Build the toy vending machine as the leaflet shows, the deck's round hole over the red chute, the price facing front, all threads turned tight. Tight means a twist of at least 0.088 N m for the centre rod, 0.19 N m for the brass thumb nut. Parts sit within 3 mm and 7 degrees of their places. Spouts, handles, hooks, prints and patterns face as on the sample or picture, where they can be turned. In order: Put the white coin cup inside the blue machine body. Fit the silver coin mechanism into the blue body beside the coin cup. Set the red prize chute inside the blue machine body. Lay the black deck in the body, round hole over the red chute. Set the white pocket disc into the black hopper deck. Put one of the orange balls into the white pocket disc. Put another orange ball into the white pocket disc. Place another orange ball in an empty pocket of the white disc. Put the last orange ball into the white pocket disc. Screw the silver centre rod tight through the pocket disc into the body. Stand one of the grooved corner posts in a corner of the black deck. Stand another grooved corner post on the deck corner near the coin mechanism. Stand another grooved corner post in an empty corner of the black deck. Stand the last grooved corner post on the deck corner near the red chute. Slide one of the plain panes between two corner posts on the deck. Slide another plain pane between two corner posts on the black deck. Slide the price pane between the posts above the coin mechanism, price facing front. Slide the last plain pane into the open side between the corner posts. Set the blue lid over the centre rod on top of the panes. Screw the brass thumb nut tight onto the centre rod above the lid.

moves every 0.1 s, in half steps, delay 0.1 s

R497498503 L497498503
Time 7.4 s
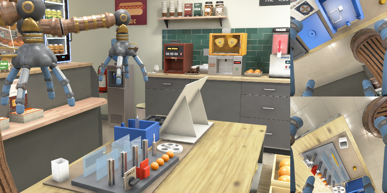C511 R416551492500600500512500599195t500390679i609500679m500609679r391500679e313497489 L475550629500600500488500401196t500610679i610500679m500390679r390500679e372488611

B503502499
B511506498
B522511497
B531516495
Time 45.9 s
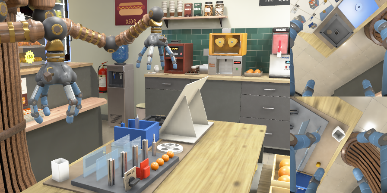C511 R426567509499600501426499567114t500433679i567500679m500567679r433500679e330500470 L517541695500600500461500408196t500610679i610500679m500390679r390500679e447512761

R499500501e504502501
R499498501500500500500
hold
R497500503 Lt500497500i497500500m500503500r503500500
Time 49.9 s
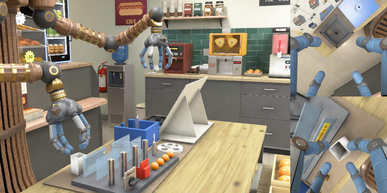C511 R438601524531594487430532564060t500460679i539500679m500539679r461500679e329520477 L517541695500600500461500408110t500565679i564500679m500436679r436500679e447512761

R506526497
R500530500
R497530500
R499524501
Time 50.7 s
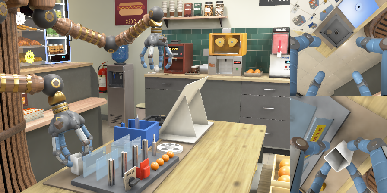C511 R439611523532594488430532564060t500460679i539500679m500539679r461500679e329524479 L517541695500600500461500408110t500565679i564500679m500436679r436500679e447512761

hold
Rt500501500i498500500m500498500r502500500
Rt500507500i492500500m500492500r508500500
Rt500512500i487500500m500487500r513500500
Rt500512500m500492499
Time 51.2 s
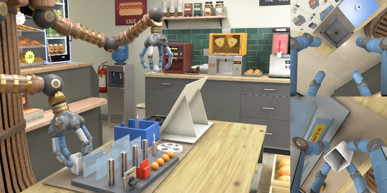C511 R439611523532594488430532564052t500464679i536500679m500536679r464500679e329525479 L517541695500600500461500408110t500565679i564500679m500436679r436500679e447512761

Rt500499500i494500499m500498499r507500499
Rt500503498i497500498m500493497r503500498
Rt500507496i492500495m500487494r508500495
Rt500511495i487500493m500483493r512500493
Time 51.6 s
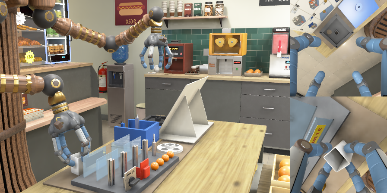C511 R439611523532594488430532564047t500467679i530500679m500533680r471500679e329525479 L517541695500600500461500408110t500565679i564500679m500436679r436500679e447512761

hold
R496496501r511500495
R493492501
R487494501
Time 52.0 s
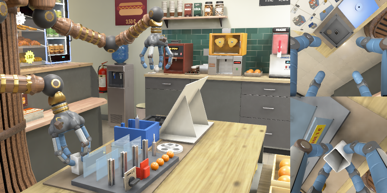C511 R439611523532594488430532564044t500468678i529500678m500532679r472500678e328524479 L517541695500600500461500408110t500565679i564500679m500436679r436500679e447512761

R483496503
R480498503
R480500503e500484492
R484502504e512476486
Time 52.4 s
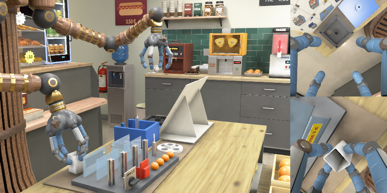C511 R435610523532594488430532564044t500468678i529500678m500532679r472500678e326522478 L517541695500600500461500408110t500565679i564500679m500436679r436500679e447512761

R491504503e519478488
R496504501e516488493
hold
hold
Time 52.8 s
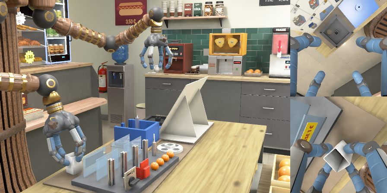C511 R434611524532594488430532564044t500468678i529500678m500532679r472500678e327519476 L517541695500600500461500408110t500565679i564500679m500436679r436500679e447512761

Rt500508497i491500496m501487494r509500496
Rt500503499i496500499m500494498r504500499
Rt500499500i501500500m500501500r499500500
Rt500499500r499500500
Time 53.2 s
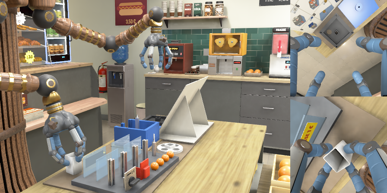C511 R434611524532594488430532564046t500467679i529500679m500532679r471500679e327519476 L517541695500600500461500408110t500565679i564500679m500436679r436500679e447512761

Rt500499500i502500500m500502500r498500500
Rt500498500i502500500m500502500r498500500
Rt500496500i505500500m500505500r495500500
Rt500495500i507500500m500505500r493500500
hold
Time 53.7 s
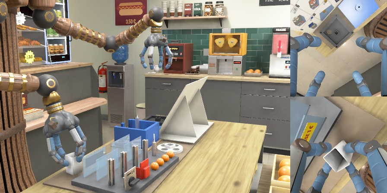C511 R434611524532594488430532564053t500463679i533500679m500536679r467500679e327519476 L517541695500600500461500408110t500565679i564500679m500436679r436500679e447512761

Rt500499500r496500500
Ri502500500
R499498501500500503500r499500500
R500496500501500507500m500500499
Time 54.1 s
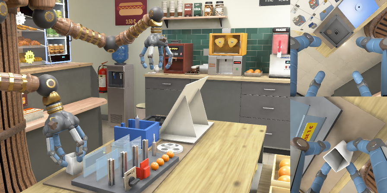C511 R434611524531594488430532564058t500461679i538500679m500539679r462500679e328519476 L517541695500600500461500408110t500565679i564500679m500436679r436500679e447512761

R501492499504500513500
R503490500508500517500
R503490500511500523500
R503492500509500527500
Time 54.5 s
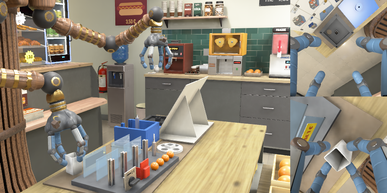C511 R434610524521597492427521565058t500461679i538500679m500539679r462500679e336514473 L517541695500600500461500408110t500565679i564500679m500436679r436500679e447512761

R503492500508500526500
R503494500510500521500
R501494499507500516500
R500494500504500510500
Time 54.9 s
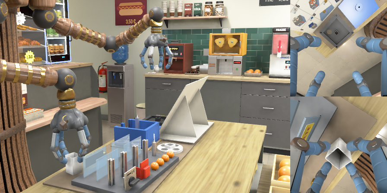C511 R435609523503600499425503566058t500461679i538500679m500539678r462500679e347510472 L517541695500600500461500408110t500565679i564500679m500436679r436500679e447512761

hold
hold
Rt500509500m500493500
Rm500491500
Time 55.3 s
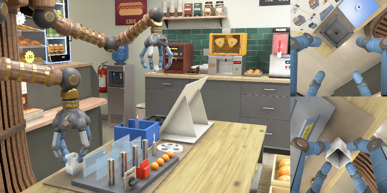C511 R435608523500600501425500566058t500462679i538500679m500539678r462500679e348510472 L517541695500600500461500408110t500565679i564500679m500436679r436500679e447512761

hold
hold
Rt500502499m500495500
Rt500503499m501492499
Rt500504498m501490498
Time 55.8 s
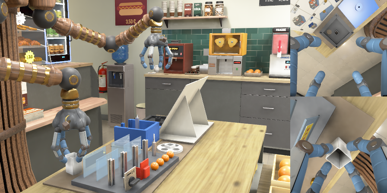C511 R435608523500600501425500566043t500469679i538500679m500531680r462500679e348510472 L517541695500600500461500408110t500565679i564500679m500436679r436500679e447512761

Rt500505498m501489497
R499500501t500507497m501489496
Rt500509497m500489495
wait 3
R497498503
R499486501
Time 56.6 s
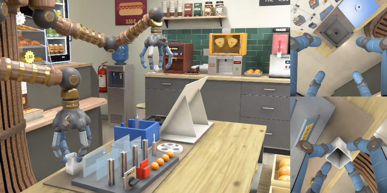C511 R435608524500600500425500566041t500469680i538500679m500530680r462500679e348510472 L517541695500600500461500408110t500565679i564500679m500436679r436500679e447512761

R499472501
R503456509
R511448520499498501500
R523446541499496501500
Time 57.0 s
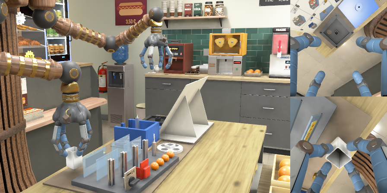C511 R436600525500600500424500565041t500469680i538500679m500530680r462500679e350506470 L517541695500600500461500408110t500565679i564500679m500436679r436500679e447512761

R537448564500494500500
R550452583500492500500
R557454593500492500500
R558456597500492500500
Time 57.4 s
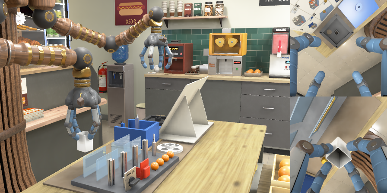C511 R447589542500600500421500561041t500469680i538500679m500530680r462500679e370505473 L517541695500600500462500408110t500565679i564500679m500436679r436500679e447512761

R557458598500490500500
R557460598500490500500
R559460598501490499500
R559460598501490499500
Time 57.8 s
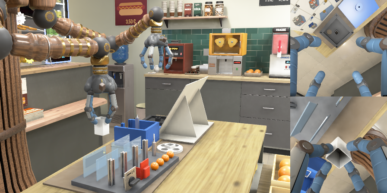C511 R460580564500600500417500555041t500469680i538500679m500530680r462500679e396505482 L517541695500600500461500408110t500565679i564500679m500436679r436500679e447512761

R558462597500492500500
R559462598500492500500
R559464598501490499500
R559468598501490499500e591482579
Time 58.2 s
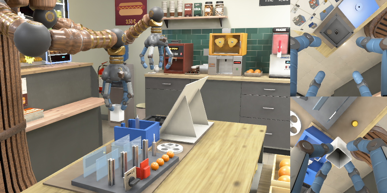C511 R474572586499600500413499549041t500469680i538500679m500530680r462500679e419502498 L517541695500600500461500408110t500565679i564500679m500436679r436500679e447512761

R559476598501492499500e585482585
R558488594501492499500e574488585
R552502586501492499500
R540520567500492497500
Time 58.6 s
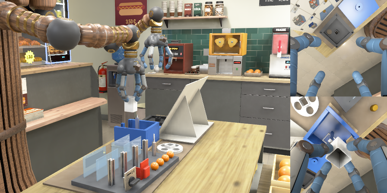C511 R488569607498600500410499543041t500469680i538500679m500530680r462500679e436499517 L517541695500600500461500408110t500565679i564500679m500436679r436500679e447512761

R528536546
R514548523503498497500
R504552504
R499544496
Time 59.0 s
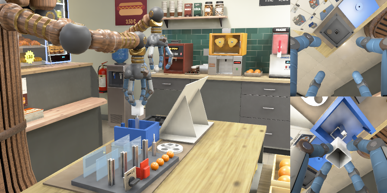C511 R492579615499600500409499541041t500469680i538500679m500530680r462500679e439504525 L517541695500600500462500408110t500565679i564500679m500436679r436500679e447512761

R497528494
R494514497
hold
hold
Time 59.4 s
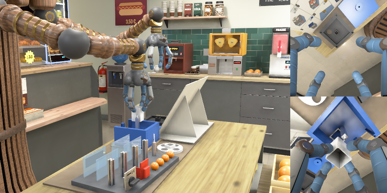C511 R492583614499600500409499541041t500469680i538500679m500530680r462500679e438507525 L517541695500600500461500408110t500565679i564500679m500436679r436500679e447512761

hold
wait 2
R499498496
hold
R497498497
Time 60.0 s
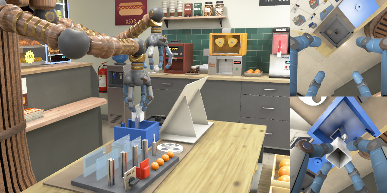C511 R492583614500600500409500541041t500469680i538500679m500530680r462500679e438507524 L517541695500600500461500408110t500565679i564500679m500436679r436500679e447512761

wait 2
Rt500502498i511500500m499499498r489500500
Rm499498497
Rt500503497i512500500m499498497r488500500
Rt500504498i513500501m499495497r487500501
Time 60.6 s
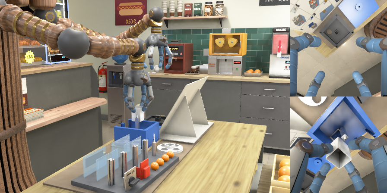C511 R492583614500600500409500541043t500469679i547500679m500532679r453500679e438507524 L517541695500600500461500408110t500565679i564500679m500436679r436500679e447512761

Rt500505498i514500500m500494497r487500500
R497498497t500506499i514500500m500491498r486500500
Rt500506500i511500500m501489498r488500500
hold
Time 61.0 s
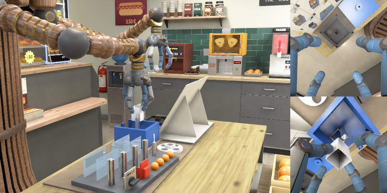C511 R492583614500600500409500541042t500470679i562500679m499532679r439500679e438507524 L517541695500600500461500408110t500565679i564500679m500436679r436500679e447512761

hold
Rt500501499i502500500m500498499
Rt500501497m500498498
Rt500502496m500496497
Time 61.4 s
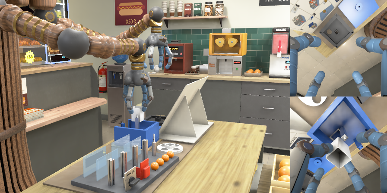C511 R492583614500600500409500541043t500469680i567500679m500532680r433500679e438507524 L517541695500600500461500408110t500565679i564500679m500436679r436500679e447512761

Rt500507495m500492496
Rt500511496m500488496
Rt500514497m500488497
Rt500515499m500489498
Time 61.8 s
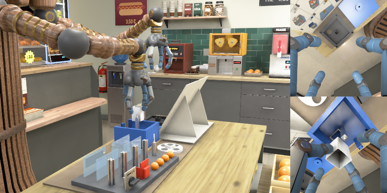C511 R492583614500600500409500541042t500471678i567500679m500532680r433500679e438507524 L517541695500600500461500408110t500565679i564500679m500436679r436500679e447512761

Rt500514499
Rt500514498m500485495
hold
hold
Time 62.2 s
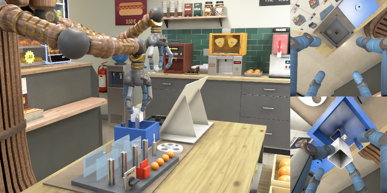C511 R492583614500600500409500541041t500476682i567500679m500536683r433500679e438507524 L517541695500600500461500408110t500565679i564500679m500436679r436500679e447512761

hold
hold
R503500497499500501500
R507504496500500503500e508494511
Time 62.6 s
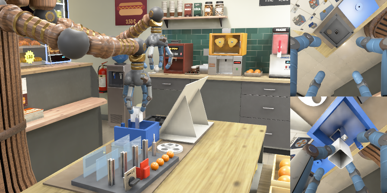C511 R492583613499600500409499541041t500476682i567500679m500536683r433500679e438506525 L517541695500600500461500408110t500565679i564500679m500436679r436500679e447512761

R507520496500500506500
R504536499498500507500
R501550501497500508500
R503554500496500510500
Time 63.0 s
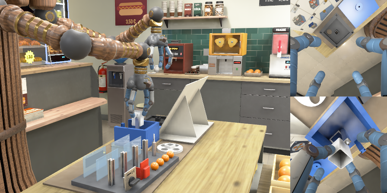C511 R494591614493600499409494541041t500476682i567500679m500536683r433500679e440509529 L517541695500600500461500408110t500565679i564500679m500436679r436500679e447512761

R501548499497500508500
R499536499499500504500
R497522497
R499512499
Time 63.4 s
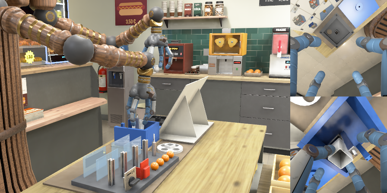C511 R494600614489599497409491541041t500476682i567500679m500536683r433500679e440513533 L517541695500600500462500408110t500565679i564500679m500436679r436500679e447512761

R501504501
R503500503
R501500501
R499502499
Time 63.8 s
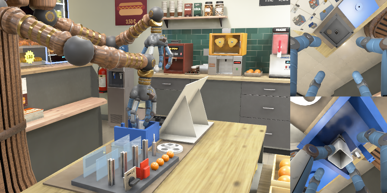C511 R495601614489599497409491541041t500476682i567500679m500537683r433500679e440513534 L517541695500600500461500408110t500565679i564500679m500436679r436500679e447512761

R493504496501500496500e497500494
R489508494503500489500e490502481
R487508493504500487500
R487508493506500489500
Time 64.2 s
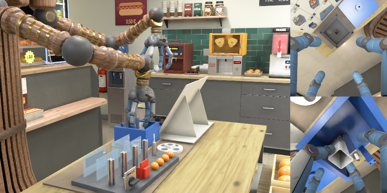C511 R494603613495600499409496541041t500476682i567500679m500537683r433500679e438514530 L517541695500600500461500408110t500565679i564500679m500436679r436500679e447512761

R492504497
hold
hold
Rt500488499i503500500m500509500r487500500
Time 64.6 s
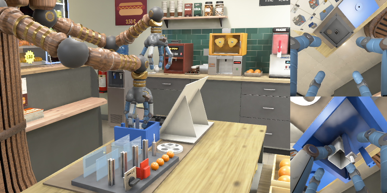C511 R493603613498600500409498541041t500476682i567500679m500537683r433500679e437515528 L517541695500600500462500408110t500565679i564500679m500436679r436500679e447512761

Rt500489498m500508499
Rt500489498m499508499
Rt500489497m500508499
Rt500485499m500508499
